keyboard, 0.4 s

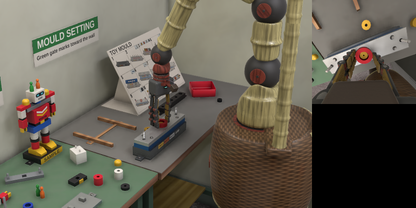R 22 915 1852, 0 100 0, 76 0 64, 53. Base. Camera 1017, 0 42 91, 100 0 0

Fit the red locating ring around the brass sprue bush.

> f5 z15
